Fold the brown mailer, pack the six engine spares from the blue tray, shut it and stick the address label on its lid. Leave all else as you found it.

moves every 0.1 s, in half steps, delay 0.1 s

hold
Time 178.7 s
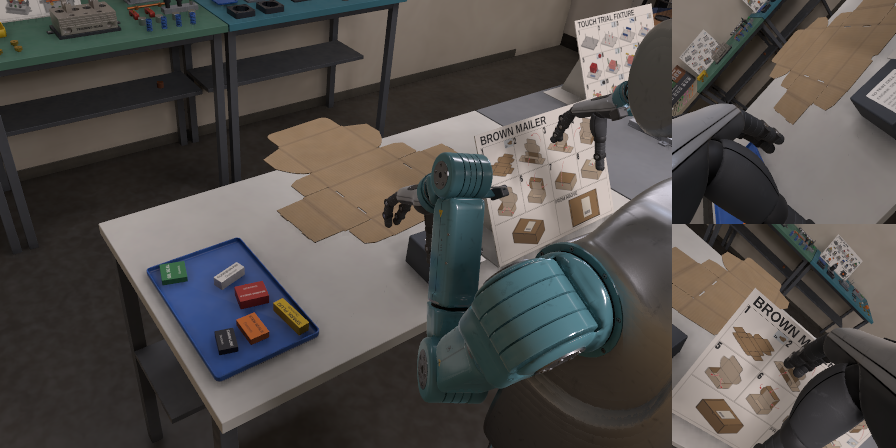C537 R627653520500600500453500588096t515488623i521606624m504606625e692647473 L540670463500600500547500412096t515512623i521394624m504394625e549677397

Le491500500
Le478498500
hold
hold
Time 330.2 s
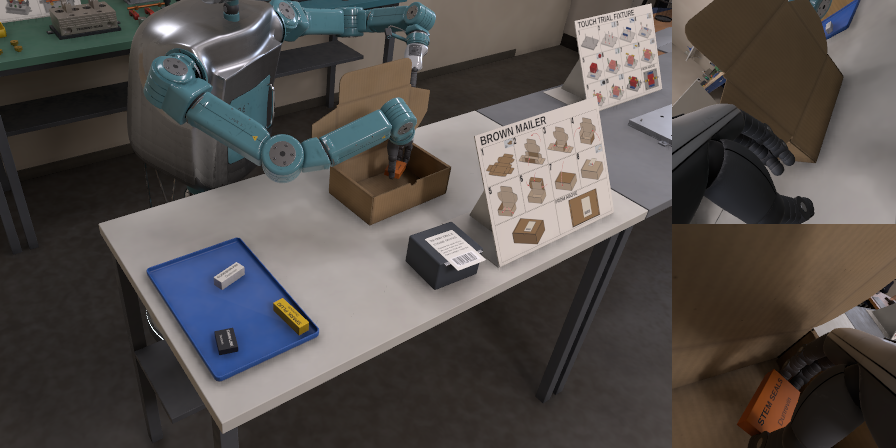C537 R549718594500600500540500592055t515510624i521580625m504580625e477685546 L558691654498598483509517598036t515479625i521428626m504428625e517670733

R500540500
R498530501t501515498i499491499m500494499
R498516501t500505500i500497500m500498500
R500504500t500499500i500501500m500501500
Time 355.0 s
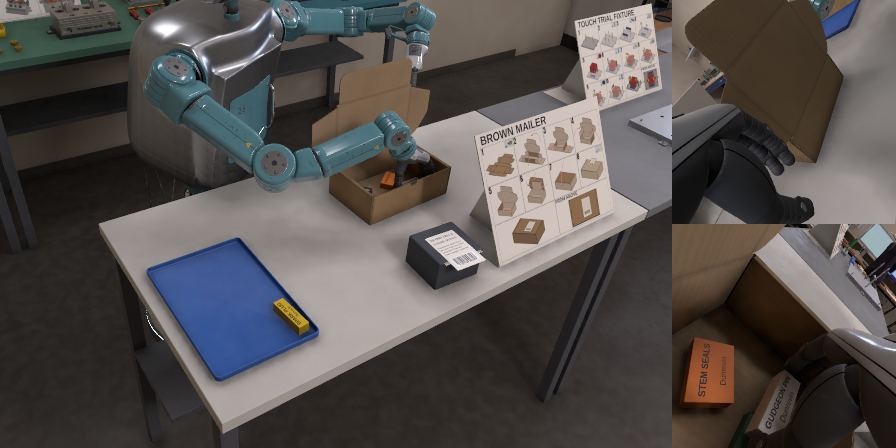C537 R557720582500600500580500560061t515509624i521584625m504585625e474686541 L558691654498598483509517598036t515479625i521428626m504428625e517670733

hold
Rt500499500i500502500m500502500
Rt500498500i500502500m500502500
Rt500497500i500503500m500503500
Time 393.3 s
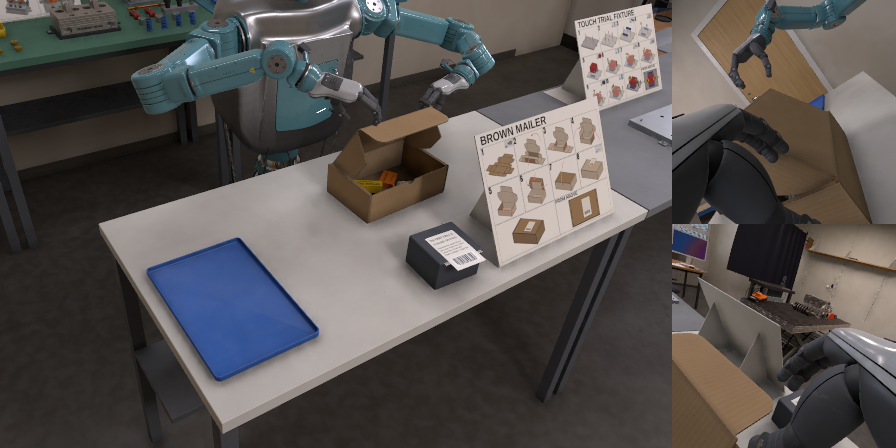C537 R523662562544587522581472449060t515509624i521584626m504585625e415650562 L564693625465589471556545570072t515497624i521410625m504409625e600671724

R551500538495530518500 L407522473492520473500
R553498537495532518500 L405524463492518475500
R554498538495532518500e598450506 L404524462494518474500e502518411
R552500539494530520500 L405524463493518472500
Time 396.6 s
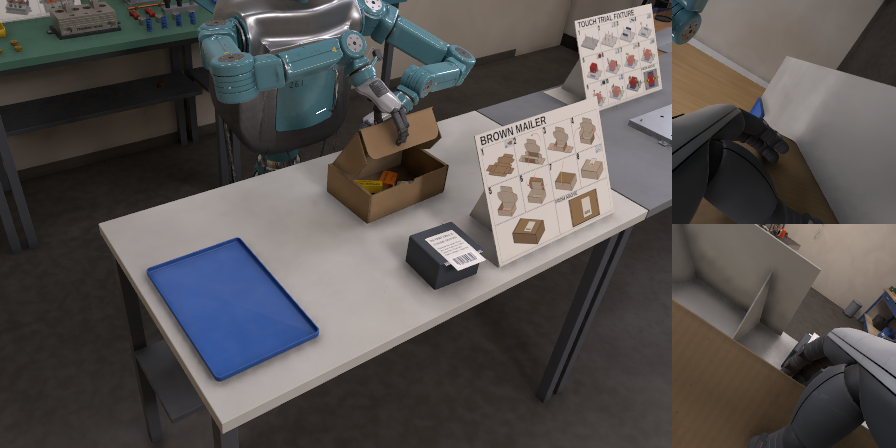C537 R541683582521598506560492420061t515509624i521585626m504585625e451645564 L533712608491594467584524549072t516497625i521410625m504409626e597683692

Lm500500499
hold
hold
R508512489511500508500 Lt496501500
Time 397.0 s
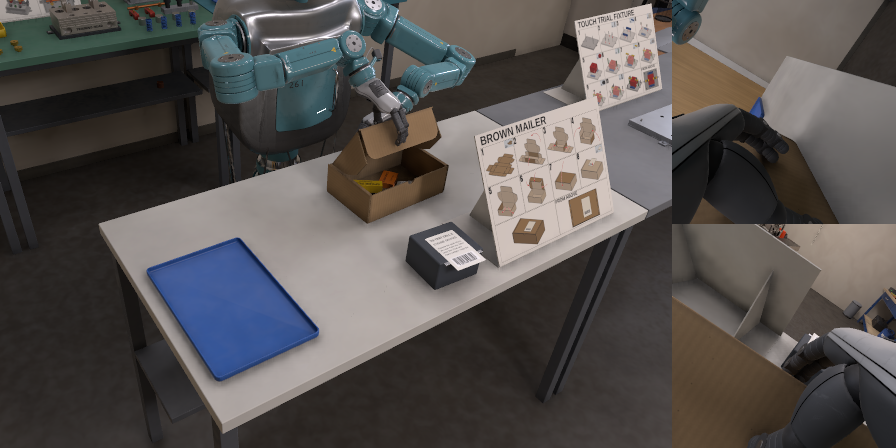C537 R540683582521598506560492420061t515509624i521585626m504585626e451645564 L533712608491594467584524549073t516497624i521410625m504409625e597683692

R515522480523500516500t500501500
R517528476527500520500m500496499
R518530478527500520500
R516532479527502520500
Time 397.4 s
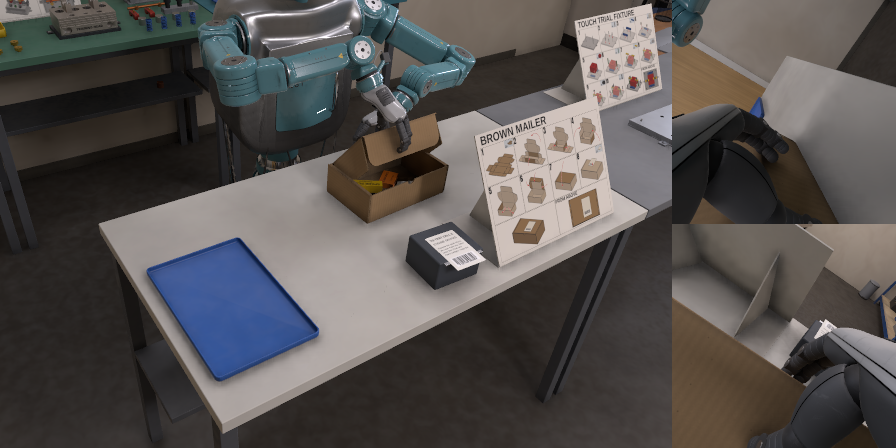C537 R543687579510597521560511421060t515508624i521584626m504583625e455647565 L532712608492594468584524549073t516497624i521410625m504409625e597683692

R515534480526502521500m500498500e529510510
R514536482526500521500m500499500e533510513 Lt496501500
R514536482527500518500t500503500
R512538483527500518500
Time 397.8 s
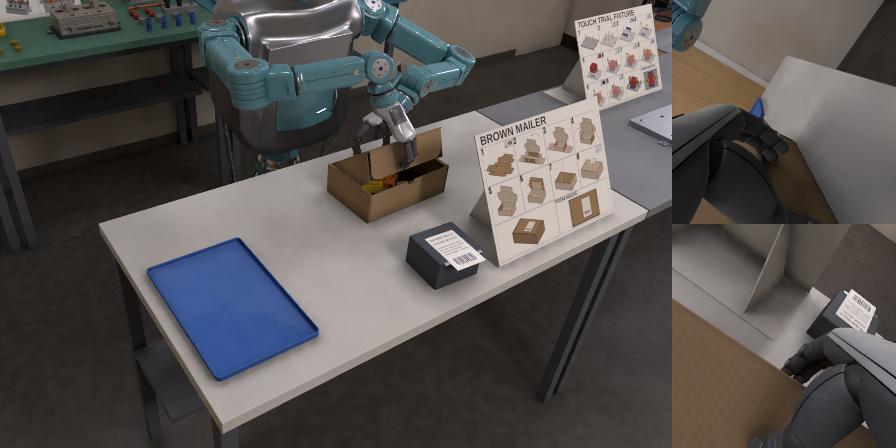C537 R545694576496592539556535425061t515508624i521584626m504583625e462650567 L533712608492594467584524549073t515497624i521410625m504409625e596683692

R509536487521500516500m500500501
R507520492501500502500
R504504494482500486500t500501500i500503500m500502501
R503496492472500478500m500502500
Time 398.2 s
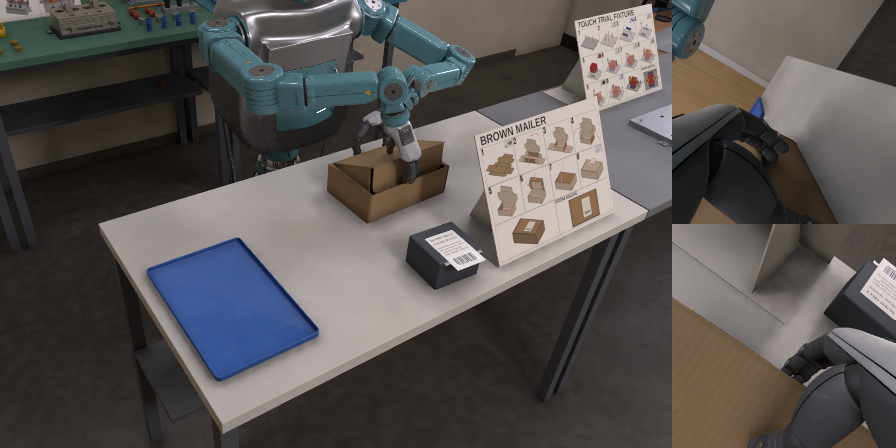C537 R547699573490588546554544428063t515507624i521585626m504585626e464653568 L533712608492594468584524549073t515497625i521410625m504409625e597683692

R505500493469500477500t500501500i500503500m500502500
R507504492469502477500t499498500i500505500m500505500
R506506490471502476500t499498500e472498489
R505506491471500476500 Lt499500499
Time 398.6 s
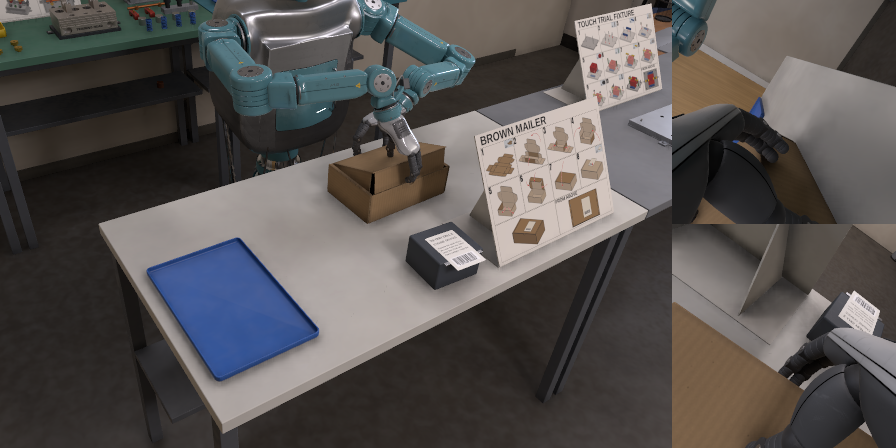C537 R549699571505596527558519421073t515502624i521590626m504590626e458652566 L533712608491594467584524549074t514498624i521410625m504409625e597683692

R505508493469500477500
R504508494469500477500
R505508496471500476500t499504501 Lt500499500
R503508496471500476500
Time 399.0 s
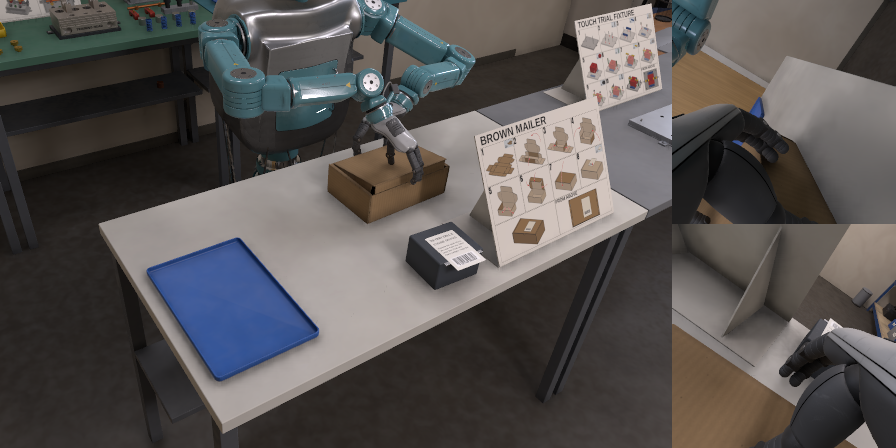C537 R550700570519598508560495420077t515500624i521591626m504591626e455654564 L533712608492594467584524549074t513498624i521410625m504409625e597683692

R500510500471500476500
R500520500480500485500t500506501 Lt501500500
R501532497t500508501
Rt500508501
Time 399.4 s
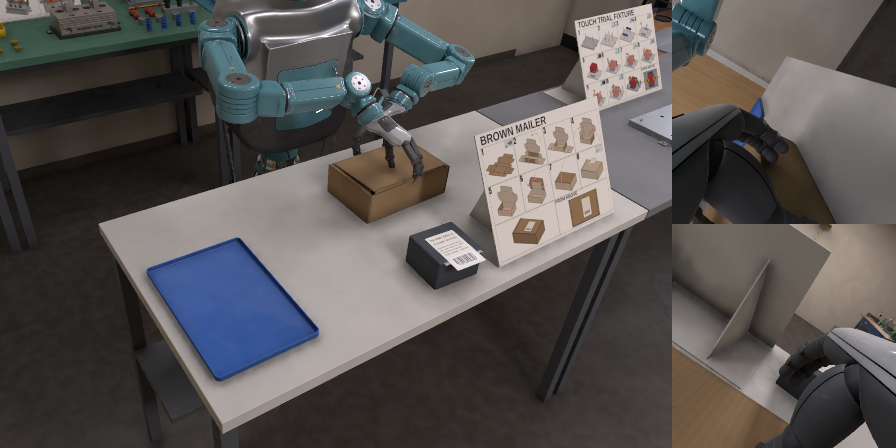C537 R550699569533594491558473423079t515498624i521591626m504591626e452656564 L532711608492594467584524549073t514497624i521410625m504409625e596683692

Rt501509501
Rt501509501
hold
Rt501509501
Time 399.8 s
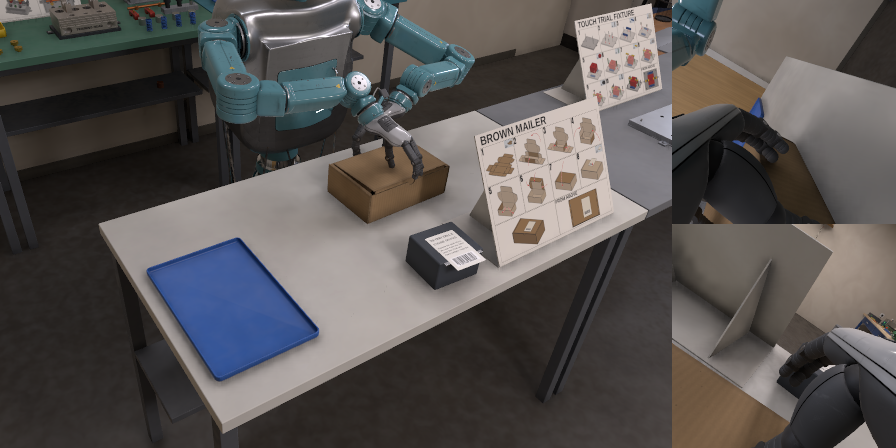C537 R550699570532595493558474423077t515500624i521591626m504591626e452656564 L532712608492594467584524549073t514497624i521410625m504409625e596683692

Rt501510501
R505530491
R505520491e500508500
R505508493t501511501
R505494493
R504484494t500508501i500498500m500498500
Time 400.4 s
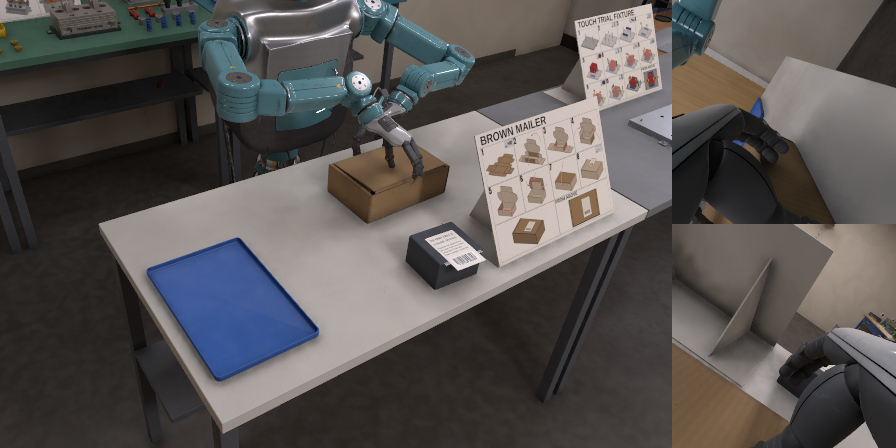C537 R550699569531595492558474423073t516503625i521591626m504591626e453656564 L533712608492594467584524549073t514497624i521410625m504409625e597683692

R504486500501500506500t499504500i500496500m500495500
R507496505510500522500t499501500i500496500
R512504506516502528500i500496500m500495500
R512506506516502528500t500498500i501500500m500500499e539476517
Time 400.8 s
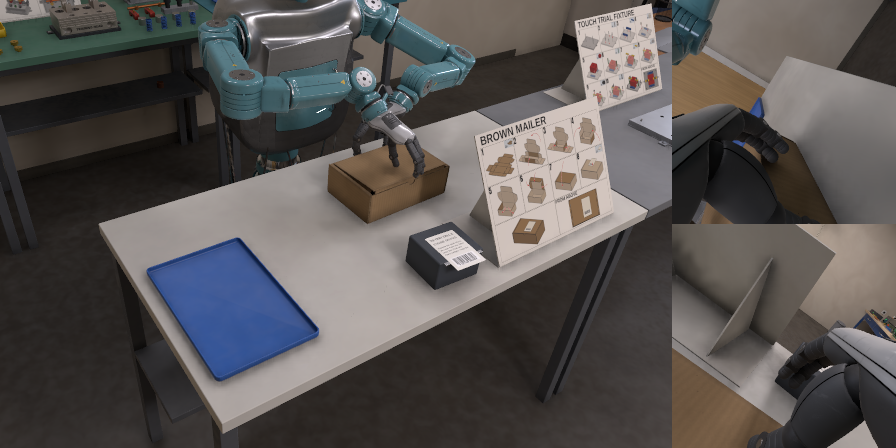C537 R551698569522597496560483422063t515510625i521588626m504587626e458652565 L533712607492594467584524549073t514497624i521410625m504409625e597683692

R509506505516500528500t500503499i500498500m500499499e539480517
R507506505515500526500t500497500i500500499e537486518
R507508505514500524500t500502500i500497500m500497500
R506506504513500523500t500499500i500499500m500499501
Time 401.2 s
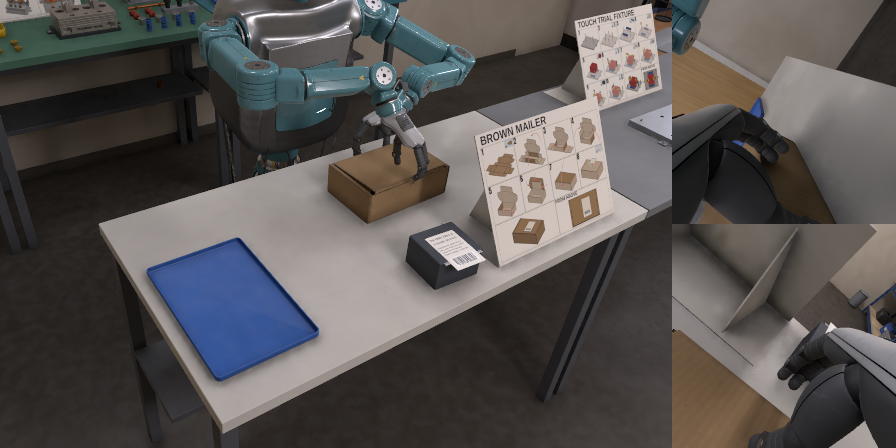C537 R552699571502600507561505421062t515509625i521586625m504585625e466649569 L533712607492594467584524549073t514497624i521410625m504409625e597683692

R504510505519500526500
R503512505525500528500
R502508504518500518500
R501504502
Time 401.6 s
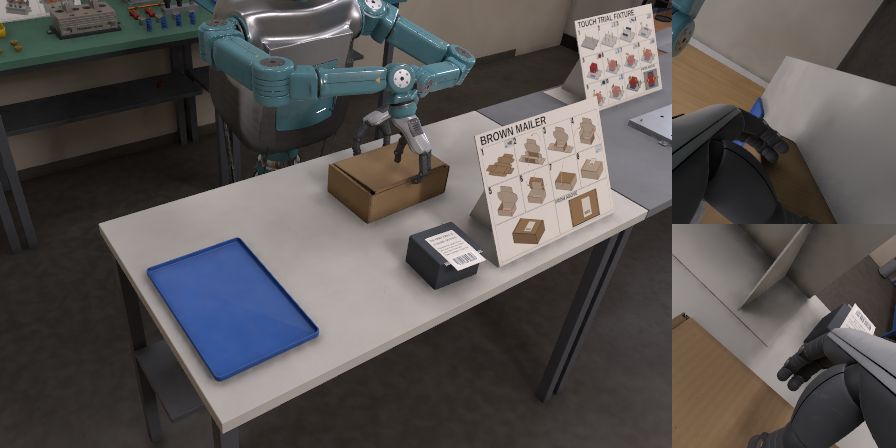C537 R552701572485597520558525423060t515509625i521585625m504585626e472649573 L533712607492594467584524549073t514497624i521410625m504409625e596683692

hold
hold
R496502506500502500500
R493502512503502501500
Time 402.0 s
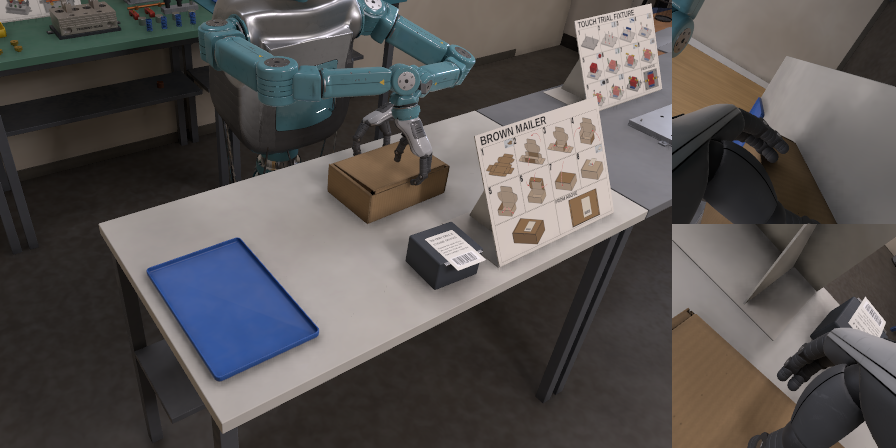C537 R552701573482596523557529423061t515509625i521585625m504585626e473650574 L533712607492594467584524549073t514497624i521410625m504409625e596683692

R493502512
R493502508
R495502504
Ri500499500m500499499
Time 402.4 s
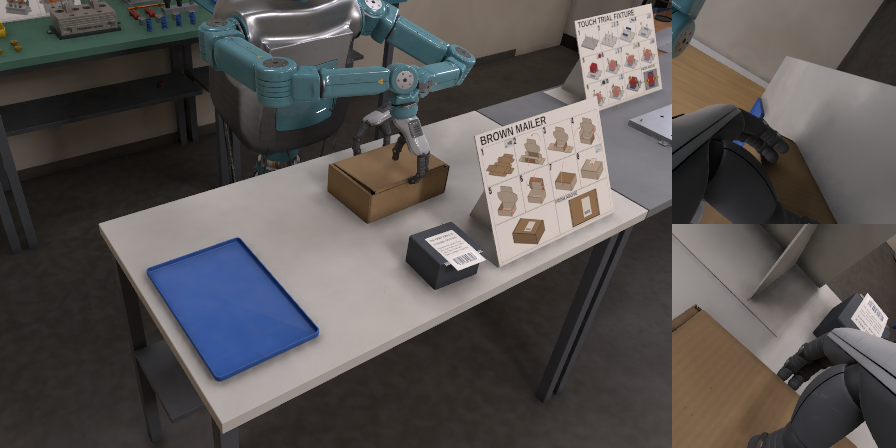C537 R551701575482595524557530423061t515509625i521586625m504586626e472650573 L533712607491594467584524549073t515497624i521410625m504409625e596683692

R499498503497500499500
R497494504496500497500i500498500m500498499
R495488504493500495500 Lt501500500
R496484506489500492500 Lt500500501
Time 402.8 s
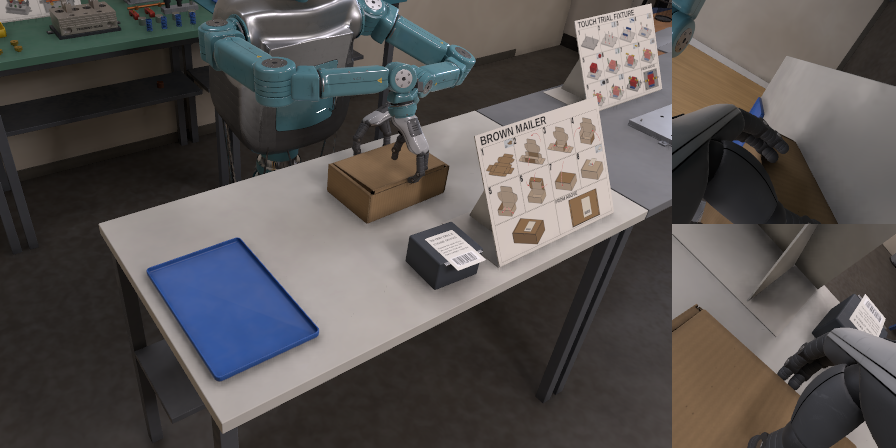C537 R550701575484596522557527422061t515509625i521586625m504586625e471649572 L533712608491594468584524549073t515497624i521410625m504409625e597683692

R496482506487500491500i500498500m500498500
R495480507487500491500m500500501
R495480507486500489500i500501500e486480493 Lm500500501
R495482507486500489500i500501500
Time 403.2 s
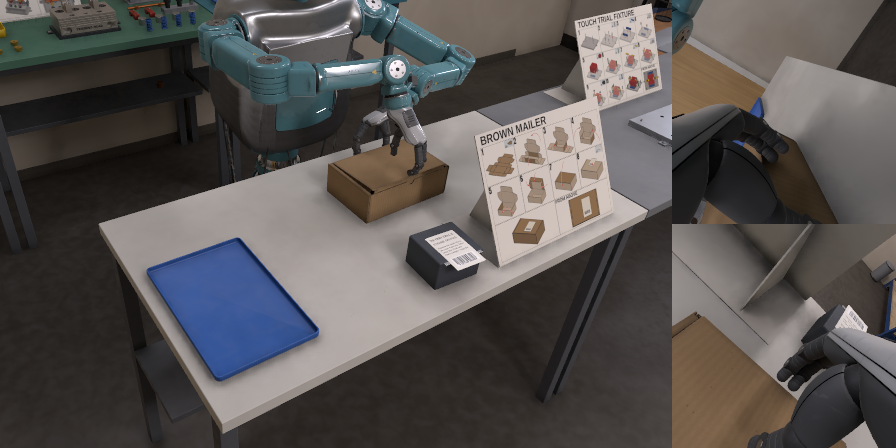C537 R550697577491599512559515420060t515509625i521584625m504584625e468646571 L533712608492594467584524549073t515497625i521410625m504409625e597683692

R497488504
Lm499500500
R500500500500500500500
hold
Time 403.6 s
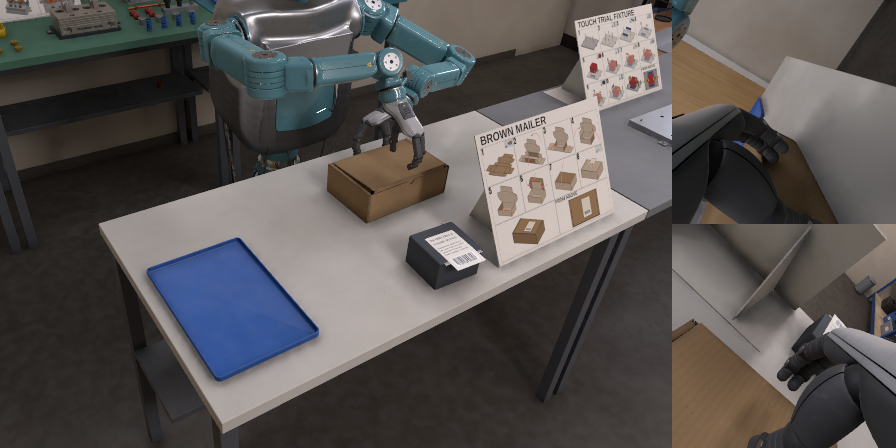C537 R549695577495600507559509420060t515509625i521585625m504585626e467645570 L533712608491594467584524549073t515497625i521410625m504409626e597683692

hold
R508522489507500505500
R516540479515500513500
R514536482524500517500
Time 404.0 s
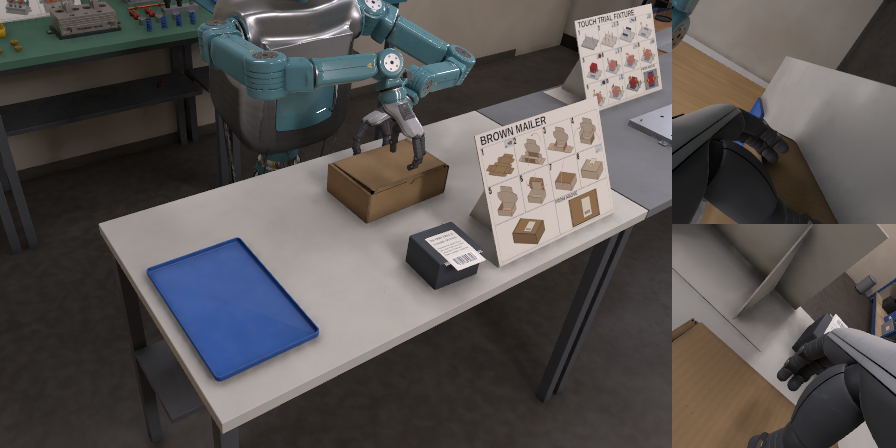C537 R550698576492599511559513420060t515509625i521585625m504584626e469648571 L532712608492594467584524549073t515497625i521410625m504409626e597683692

R505520493524500517500
R498510501517500512500
R495504507 Lm500500499
R493500508
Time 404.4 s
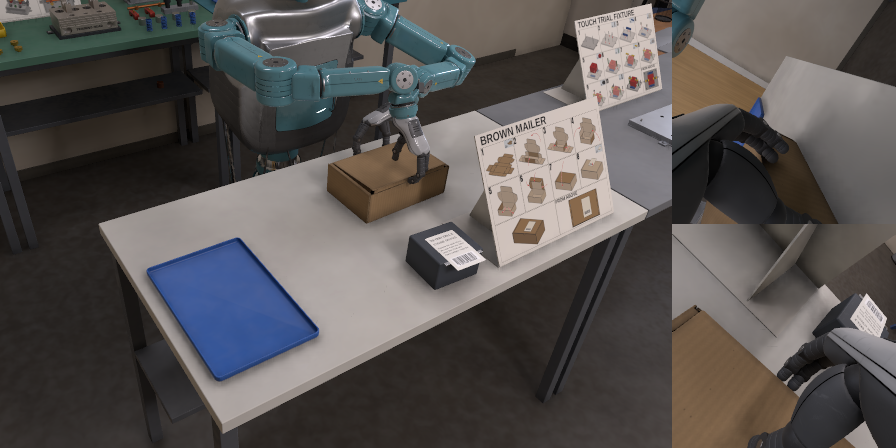C537 R551702575482595525556531423061t515509625i521585625m504585626e472650573 L533712608492594467584524548073t515497625i521410625m504409626e597683692

R492502511i500499500
Lm500501500
Ri500496500m500496499 Lt499500499
Rm500495499
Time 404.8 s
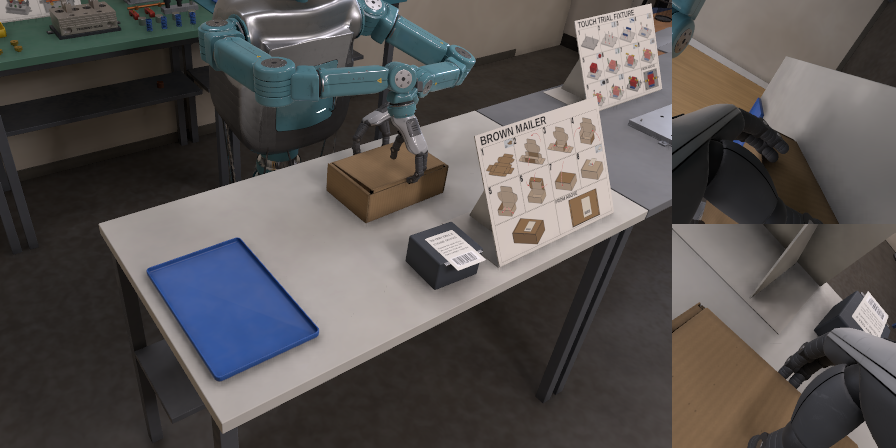C537 R550701576482595524556530423063t515509625i521587625m504588626e472650573 L532712608491594468584524548073t516497625i521410625m505409625e597683692

Ri500495500
Rm500494500
Ri499494501 Lm498501501
Rm500494500 Lt498499500
Rm500493500
R498498505500500500500i500494500m500493499 Lm498500500
R496492506499500498500i500494500
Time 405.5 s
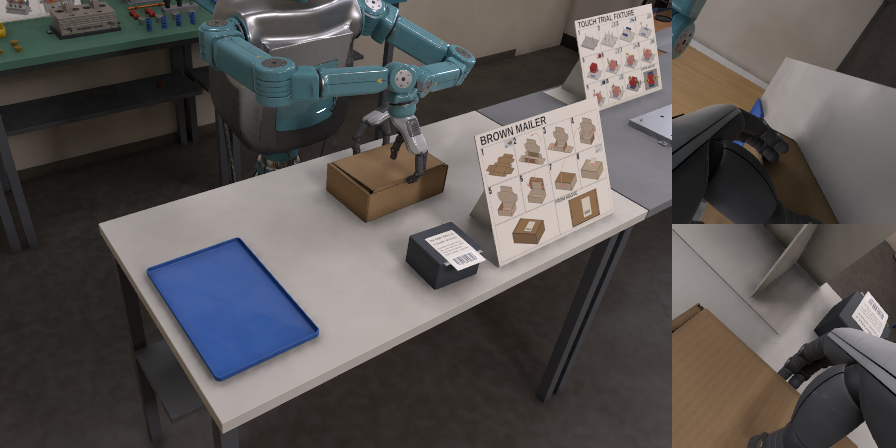C537 R550701576482595524556530423062t515509625i521586626m504586626e472650573 L532712608491594468584525548073t516497624i521410625m505409625e597683692

R495486507496500497500m500493499
R495484509494500496500i500494500m500493499 Lt498499500
R495480509493500495500i500494499
R494478510493500495500i500494499m500493499
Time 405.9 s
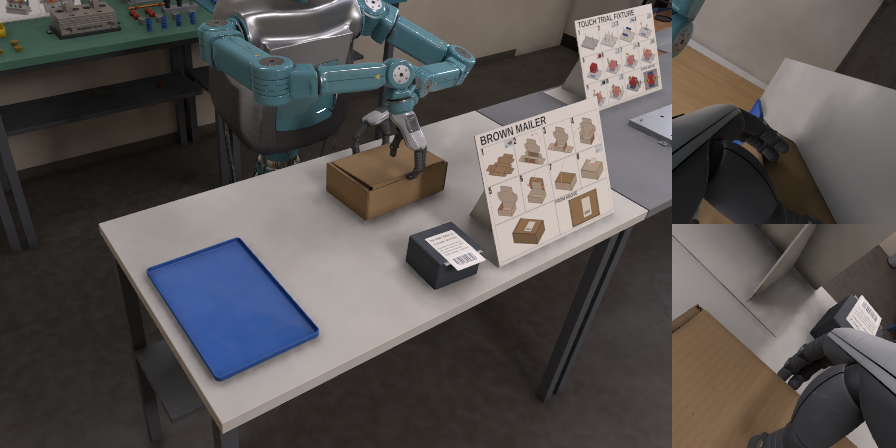C537 R550699577485597521557526422061t515509625i521585626m504586625e470648572 L532712608491594468584524548072t516496624i521410625m505409625e597683692

R492474511490500494500e489476496 Lt498501500m497501500
R491472513489500492500m500493499 Lm497502500
R490468516489500492500 Lt499501501
R488468517487500491500i500496500
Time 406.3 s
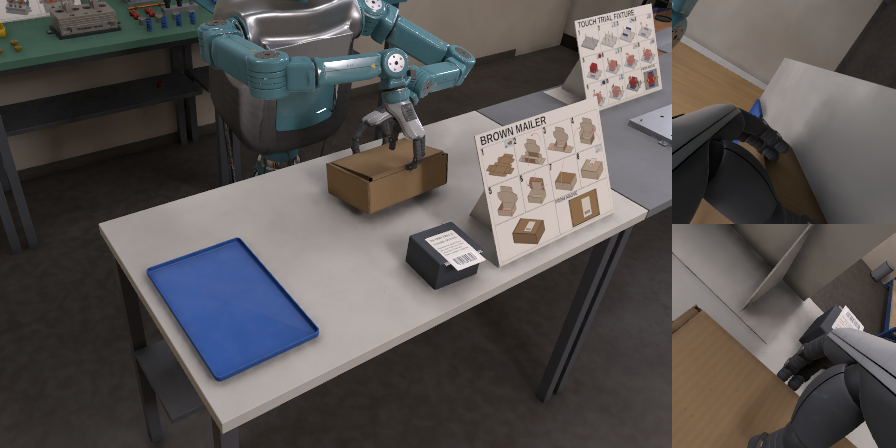C537 R548693578490599513558516421060t515509625i521583625m504585625e467644571 L532712608491594468585524548073t514497624i521410625m505409625e596683692

R487468519487500491500 Lt501500500
R485470520487500491500i500497500
R485470520489500492500 Lt501499500i500502501m499501500
R484472521489500492500i500497500 L503496496t501494501i500505501m499502500
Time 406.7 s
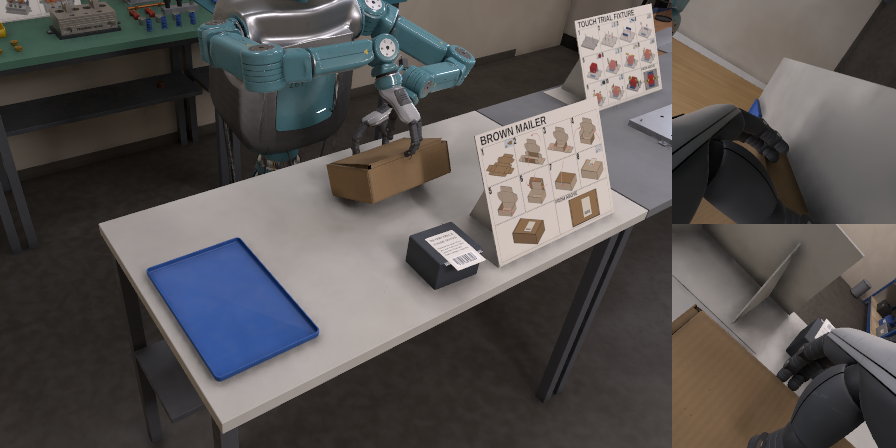C537 R546686581498600503559504420059t515509625i521583625m504583625e465639570 L532712608492594468585524548073t515497624i521410625m504410626e596683692

R483476524488500493500i500497500 Lt501500500i500499500m499500500
R483480528488500493500m499494499 Lt499501500
R481482529489500492500 Lt498503499
R479482530492500493500 Li500499500
